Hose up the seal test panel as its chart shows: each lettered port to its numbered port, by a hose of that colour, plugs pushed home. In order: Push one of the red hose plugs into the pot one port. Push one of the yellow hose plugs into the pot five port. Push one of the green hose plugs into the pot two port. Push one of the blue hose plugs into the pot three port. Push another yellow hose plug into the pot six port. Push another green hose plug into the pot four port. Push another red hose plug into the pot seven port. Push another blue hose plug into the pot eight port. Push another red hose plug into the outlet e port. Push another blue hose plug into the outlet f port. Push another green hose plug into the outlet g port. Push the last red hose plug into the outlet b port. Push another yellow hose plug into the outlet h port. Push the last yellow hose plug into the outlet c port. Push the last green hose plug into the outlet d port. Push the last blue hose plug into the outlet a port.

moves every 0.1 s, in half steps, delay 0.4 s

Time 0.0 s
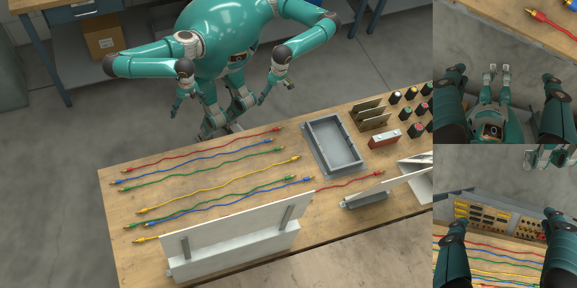C560 R477853495500600500580500560126t500425646i512574647m488574647e408816516 L564854510500600499420499440126t500575645i512426647m488426647e617808561

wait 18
R500496500t500501500i500499500m500499500 L504498501t500499500i500501500m500501500
R500474500t500509500i500491500m500491500e507506488 L521488511500498498500t500491500i500509500m500509500
R500450500t500512500i500488500m500488500e515506478 L545478524499496494500t500488500i500512500m500512500
R500442500t500511499i500489499m500489499 L568466534496492491500t500489500i500511500m500511500
R500448502t500508499i500490499m500490499 L585458543496490491500t500492500i500511500m500511500e547462564
R500468502t500506500i500489500m500489500 L592456547496490491500t500493500i500511500m500511500e548456577
Rt500506500i500488500m500488500 L593458549497492488500t500494500i500511500m500511500e546468575
R500500498t500506500i500488499m500488499 L595468548497490486500t500494500i500511500m500511500e543480574
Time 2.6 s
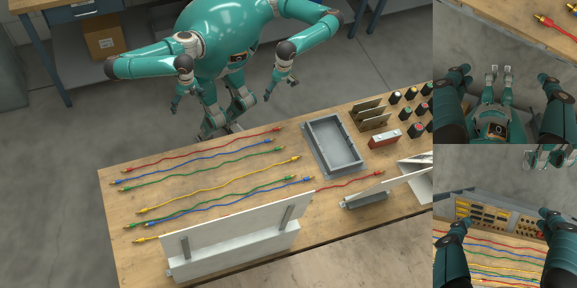C560 R477846495501600500580500560111t500435646i512563647m488563647e410817514 L571850513503600498421501439112t500565646i512436647m488436647e620807564

Rt500507500i500488495m500488495 L597476548495488487500t500494499i500511496m500511496e537476581
Rt500508500i500487489m500487489 L599484549494486485500t500493500i500511492m500511492e534480584
Rt500509500i500487486m500487486 L599488549494486485500t500492499i500513485m500513485e535494580
Rt500509496i500489489m500489489 L601494549494486485500t500491496i500512487m500512487e534506576
Rt500509492i500490494m500490494 L601496549494486485500t500491493i500511492m500511492e530510577
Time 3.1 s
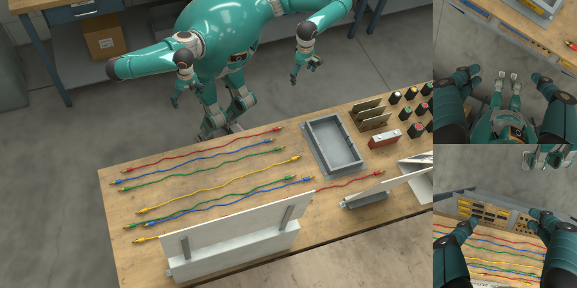C560 R477841495500600500580500560084t500445646i512546646m488546646e412816511 L596840525513599494428506431085t500555646i512452647m488452647e633799583

Rt500509489i500491498m500491498 L599496549494488485500t500491490i500510497m500510497
Rt500512488i500494500m500494500 L599494549494486483500t500487487i500506499m500506499
Rt500510491i500495500m500495500 L599494549496486483500t500489491i500505500m500505500
Rt500508495i500495500m500495500 L599496549496486484500t500492495i500505500m500505500
Rt500506499 L595496548494488485500t500495498
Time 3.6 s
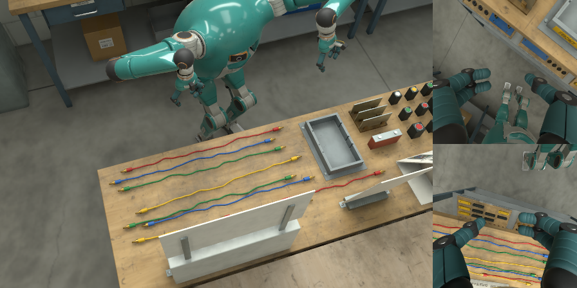C560 R477841495500600500580500560050t500460640i512527631m488527631e412816511 L623838539527596491438510422052t500541641i512472631m488472631e642798606

Rt500505500i500498500m500498500 L587496544494488485500t500495500e503510563
L568496534495490489500t500493500e502508547
Rt500506498i500497499m500497499 L545496522496494493500t500495499i500501499m500501499
Rt500503500i500499500m500499500 L521500509t500492497i500506498m500506498
R500500500t500503499i500497499m500497499 Lt500499500i500501500m500501500
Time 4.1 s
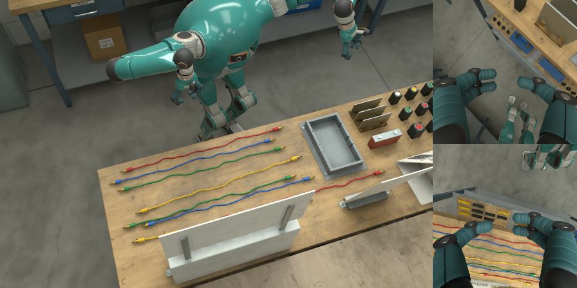C560 R477841495500600500580500560029t500473630i512519631m488519631e412816511 L650836552541590490450514415030t500527629i512480631m488480631e647803625

Rt500507497i500494497m500494497 L500500500t500495498i500505498m500505498
Rt500501500i500502500m500502500 Lt500501502i500497501m500497501
R500498500i500503501m500503501 L500498500
R500488500t500498502e503506489 L498486500e508510490
R500472502500500498500e503492489 L498468500500500498500i500499501m500499501e514516482
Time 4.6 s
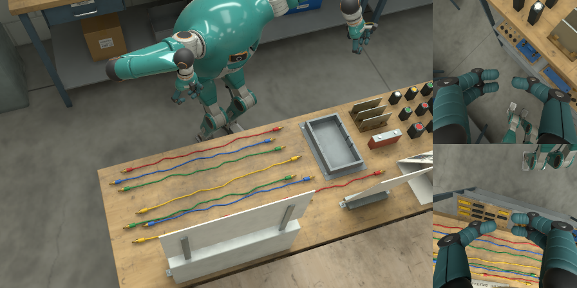C560 R477841495500600500580500560021t500479629i512517630m488517630e412816511 L658836556546588490453514413019t500519628i512483630m488483630e647804632

R500460500e501470496 L500460500e515510478
R500464500e500462500 L500464500e511506479
R502478500500500502500e500472500 L502480500500500502500e508508482
R501496498 L501500498
hold
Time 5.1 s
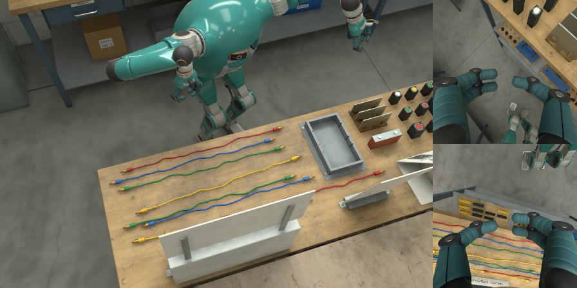C560 R477836495501600499580499560021t500480629i512518630m488518630e413816510 L658831556547588490454514413022t500520630i512481631m488481631e649806630

hold
hold
L500498500
B502499498
B508495492
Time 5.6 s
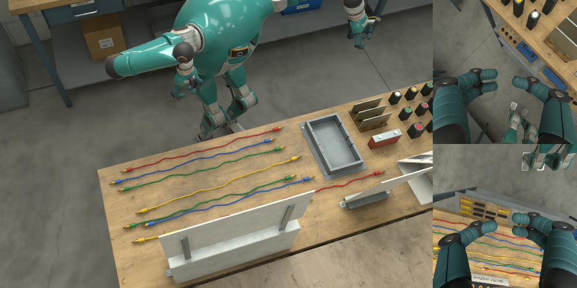C560 R477833495500600500580500560022t500480629i512518630m488518630e413810510 L658828556546588490454514413022t500520630i512481631m488481631e650808627

B518487482
B528479471
B537473461
B544468454
B547465450
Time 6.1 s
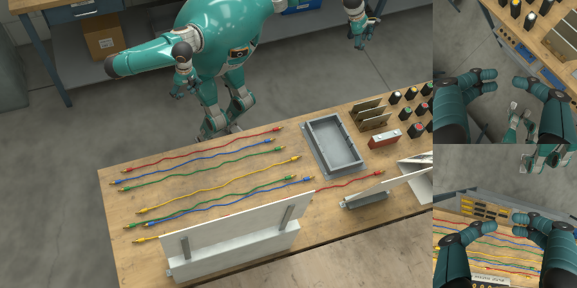C560 R476832494500600499581500559022t500480629i512519630m488519630e412810509 L658827552546588489452514413022t500520630i512481631m488481631e651808624

B548464449
B547465451
B543468455
B537473460
B529479469
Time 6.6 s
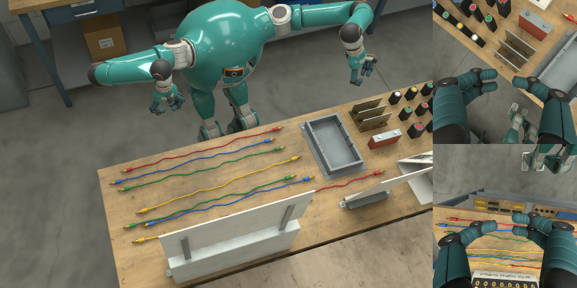C560 R457833473500600499589500545022t500480629i512519630m488519630e398810500 L646828502543588482439514422022t500520630i512481631m488481631e651808579

L501498506500500500500 B519486479
B509494490
hold
hold
hold
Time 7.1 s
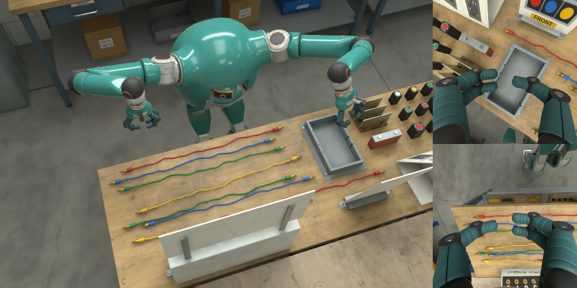C560 R437833457500600500595500532022t500480629i512519630m488519630e381810493 L628828458541588476428515432022t500520630i512481631m488481631e644808530

hold
hold
hold
hold
hold
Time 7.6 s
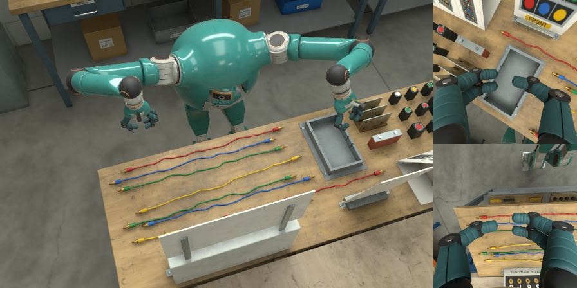C560 R436833458500600500595500531022t500480629i512519630m488519630e380810492 L627828457540588476428514432022t500520630i512481631m488481631e643808526

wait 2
R500502500501498498500
hold
R499502502503496495500
R499502502503496495500e496512501
R499504502502496493500
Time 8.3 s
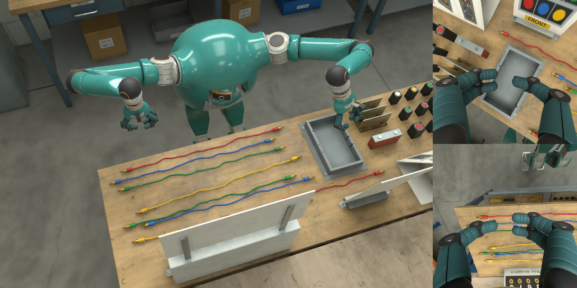C560 R436833457500600500595500531022t500480629i512519630m488519630e380810492 L627828456540588476428515432022t500520630i512481631m488481631e642808525

R500504502502494493500
R500504502504494493500e496512501
R500504502506494490500
R500506500505492488500e496520499
R500506502505490488500
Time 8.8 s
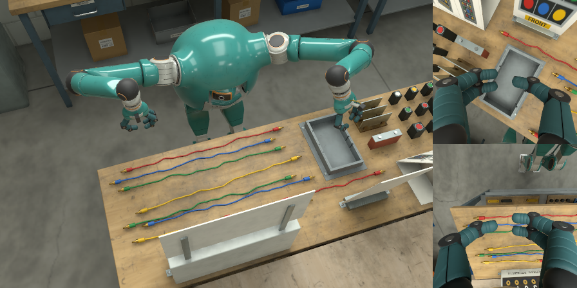C560 R436833458504600502594495534022t500480629i512519630m488519630e379812493 L627828456540588476428515432022t500520630i512481631m488481631e642808525

R502506501505488488500e497520497
R504508501505488486500e497528495
R506508500504488484500e497530495
R508508500506486484500e497528495
R510508500506484482500e498530492
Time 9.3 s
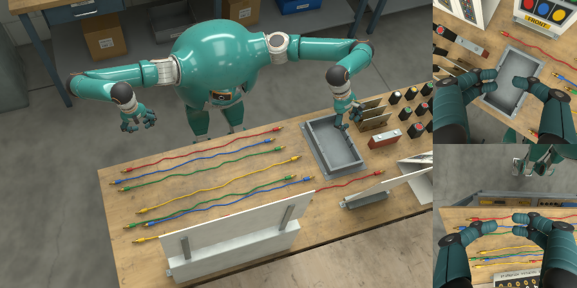C560 R436835458513599507590485540022t500480629i512519630m488519630e378816493 L627827456540588476428515432022t500520630i512481631m488481631e642808525

R512508499505484480500e500528492
R514508499505482480500e501532487
R516508498507480478500e504534483
R520508497506478476500e505536480
R522508497504476476500e509536477 Le500502498
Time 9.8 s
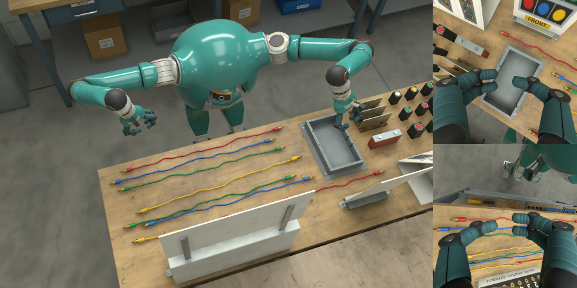C560 R438837459526596514582471550022t500480629i512519630m488519630e377823491 L627828456540588476428515432022t500520630i512481631m488481631e642808525

R526504496504474476500e512536472
R530502495506474474500e513536470
R532502496505472472500e515536469
R536500497503470472500e520534464
R538496497501470473500e527530458
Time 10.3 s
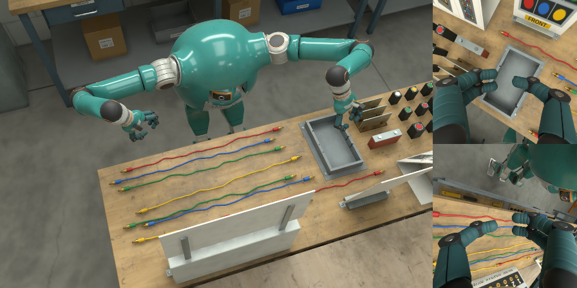C560 R443839458541588526563453562022t500480629i512519630m488519630e378832487 L627828456540588476428515432022t500520630i512481631m488481631e642808525

R542496496503468472500e531530453
R545494497503466472500e535524450
R547490498503464472500e537520449
R549486500501464473500e539514449
R552484501502464475500
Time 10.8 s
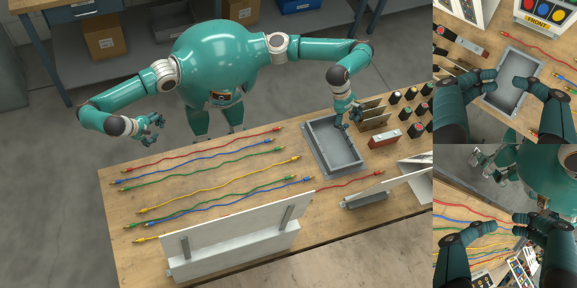C560 R453838458552575541531439573022t500480629i512519630m488519630e383841477 L627827456540588476428515432022t500520630i512481631m488481631e642808525

R552482503502462475500
R555478505500462475500e550498446
R555476507501464479500e549486450
R556476511501464481500e555482449
R558480510498464482500e560480450
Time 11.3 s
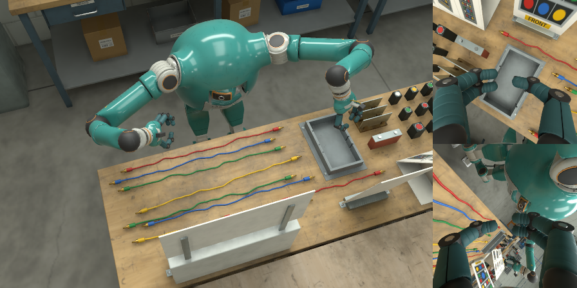C560 R465835458551561561490434574022t500480629i512519630m488519630e393846464 L627828456540588476428515432022t500520630i512481631m488481631e642808525

R565488504495468487500e562474451
R574498498492472492500e568468452
R581512494487476497500e573466455
R583522496482478501500e577460460
R581524496476480504500e574452467
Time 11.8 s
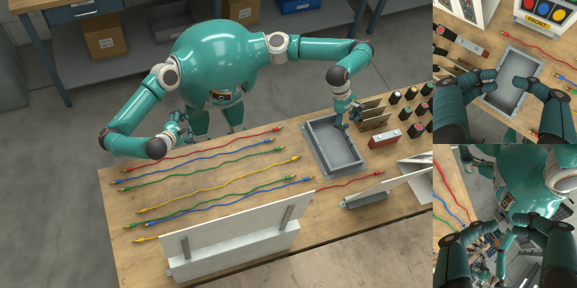C560 R480829460537552577453439564022t500480629i512519630m488519630e408843449 L627828456540588476428515432022t500520630i512481631m488481631e642808525

R580526498473480507500e577446470
R574528500471480509500e577442477
R569528497469480510500e575434485
R563526495468480510500e573426494
R554526493466480513500e570426501
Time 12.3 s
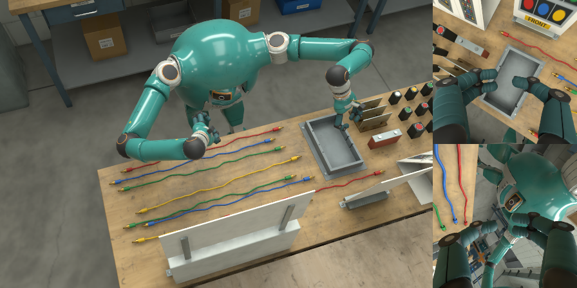C560 R501832459519562576437448558022t500480629i512519630m488519630e429833438 L627827456540588476428515432022t500520630i512481631m488481631e642808525

R547526488464482513500e567428506
R539524482462482514500e561428513 Le499504496
R533518475460484514500e559424520
R526510471461484516500e554426526
R518506465461486518500e551428530
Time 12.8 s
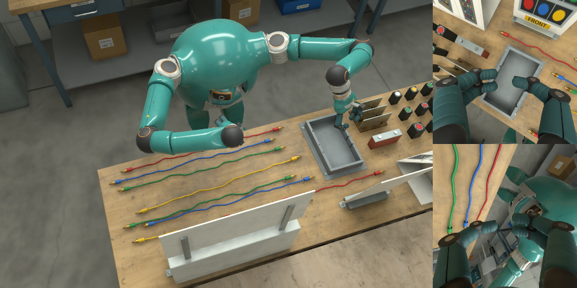C560 R518840458498582558431457558022t500480629i512519630m488519630e449815434 L627827456540588476428515432022t500520630i512481631m488481631e642807526

R509502461461488518500e543434532
R500500459464492519500e537444532
R489500457467494523500e535450532
R479496456471498526500e531456531
R470496456474502527500e528462530
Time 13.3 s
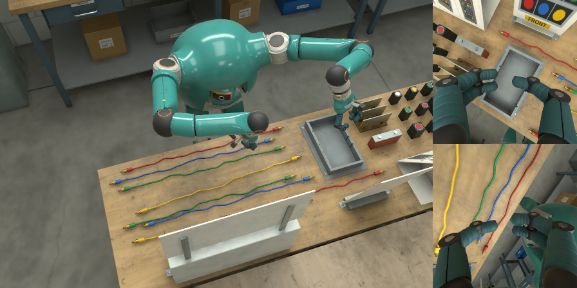C560 R526845450478594524427467560022t500480629i512519630m488519630e465796440 L627827456540588476428515432022t500520630i512481631m488481631e642808525

R467494459476504527500e525468527
R464488462478506526500e519470526
R464484464478506526500e520476524
R465482466479506524500e518478522
R467478469481506521500e516478523
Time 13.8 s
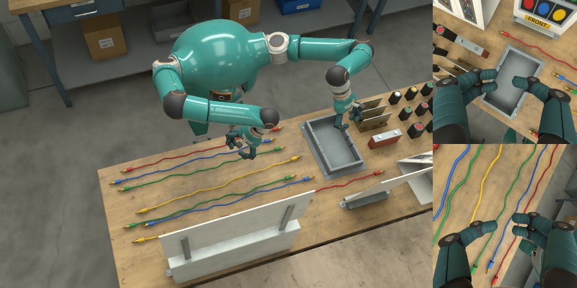C560 R521844438457590497432470566022t500480629i512519630m488519630e473783448 L627828456540588476428515432022t500520630i512481631m488481631e642808525

R468474471482508519500e514480521
R471474474484508517500e513482519
R473474476484506517500e511484520
R474476480485504514500e510486516
R477478483487504514500e508488515
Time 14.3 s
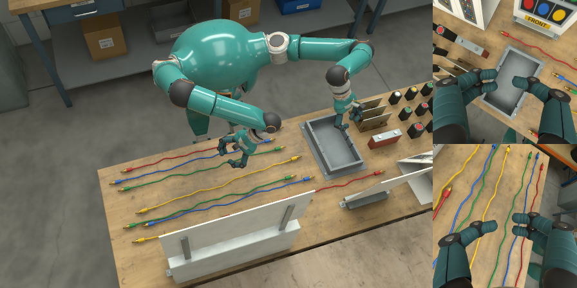C560 R511840428437576484443469576022t500480629i512519630m488519630e478776455 L627828456540588476428515432022t500520630i512481631m488481631e642808525

R480478486490506511500e508488515
R485482489492504508500e507492513
R487484491492504508500e505492511
R490486494493502506500
R495490495497502503500
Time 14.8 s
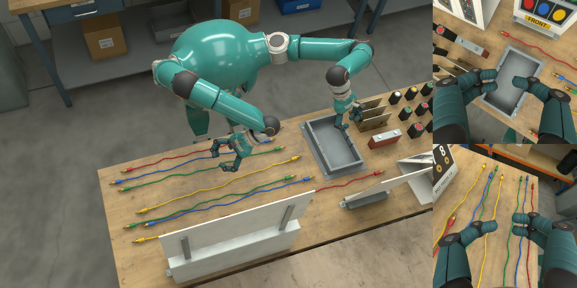C560 R504833422426564478452473583022t500480629i512519630m488519630e481772459 L627827456540588476428514432022t500520630i512481631m488481631e642808525

R495496497
hold
hold
hold
R507516486498498500500
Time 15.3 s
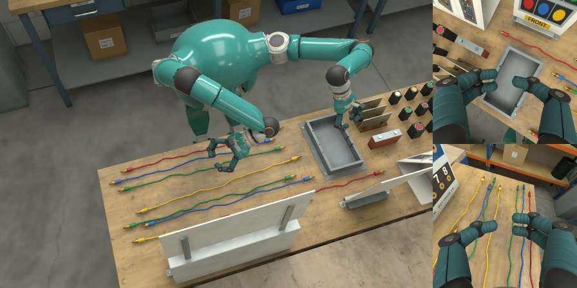C560 R501828419422558477456475586022t500480629i512519630m488519630e482770461 L627828456540588476428515432022t500520630i512481631m488481631e642808525

R513534470
R519552452500496502500
R524564440500494500500
R527570434500492500500
R528572431500492500500
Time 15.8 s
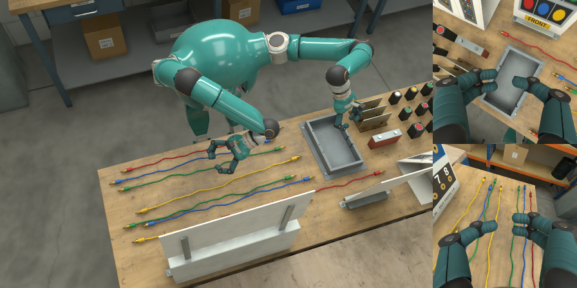C560 R501830417422557476456476586022t500480629i512519630m488519630e483771461 L627827456540588476428515432022t500520630i512481631m488481631e642808525

R529572433500494500500
R527572434498494500500
R527570435498492500500
R524564440500492498500
R519550454500494498500
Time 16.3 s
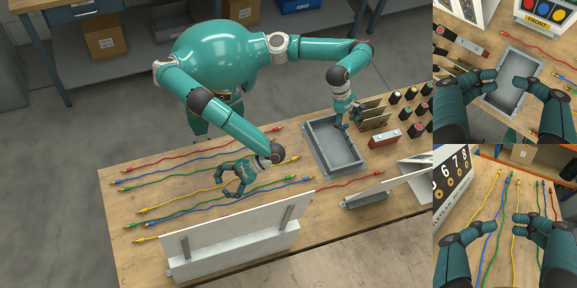C560 R508848401423557473452475584022t500480629i512519630m488519630e492787453 L627828456540588476428515432022t500520630i512481631m488481631e642808525

R513534468498496500500
R508516483
hold
hold
R500500500
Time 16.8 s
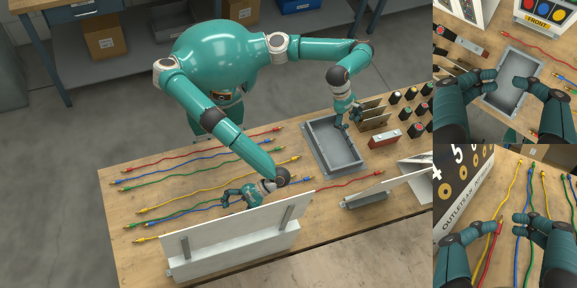C560 R514864386424557469448475582022t500480629i512519630m488519630e502810449 L627828456540588476428515432022t500520630i512481631m488481631e642808525

R500502498
R498512499500506500500
R495524497500512500500
R495528497500514500500
R496526499500510500500
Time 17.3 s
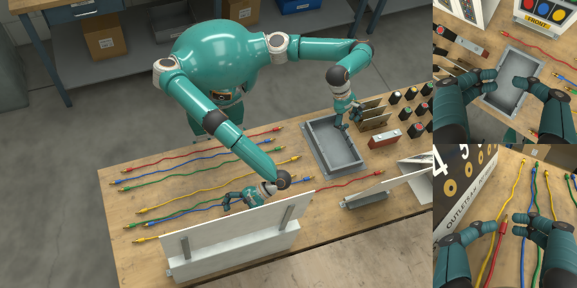C560 R515865384424557468448476582022t500480629i512519630m488519630e504814450 L627828456540588476428515432022t500520630i512481631m488481631e642808525

R498526500500506500500
R498524500
R500516500
hold
hold
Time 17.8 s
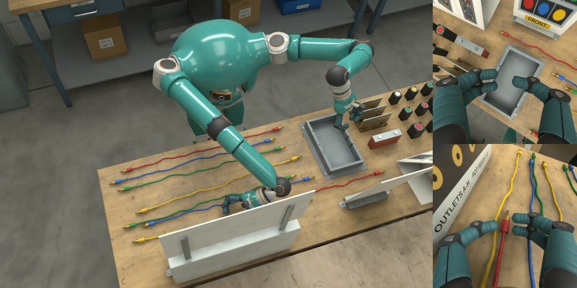C560 R513871384422557475455475586022t500480629i512519630m488519630e507825451 L627828456540588476428515432022t500520630i512481631m488481631e642808525

R500506502t500504501i500496500m500496500
R500502502t500505501i500495500m500495500
R499502502
R499500502t500503501i500495500m500495500
Rt500502501i500495500m500495500
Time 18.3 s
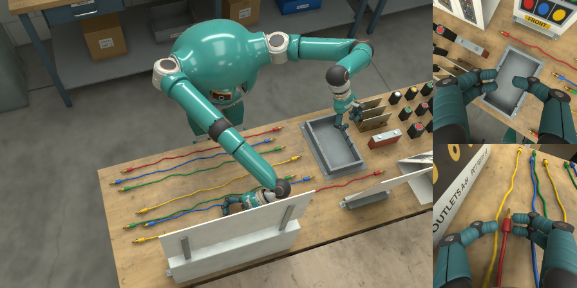C560 R513873384421557475456476587020t500481628i512518630m488518630e508830452 L627828456540588476428515432022t500520630i512481631m488481631e642808525

Rt500503500i500495500m500501500
Rt500504500i500495500
Rt500504500i500495500m500501499
Rt500504500i500495500
Rt500504500i500495500
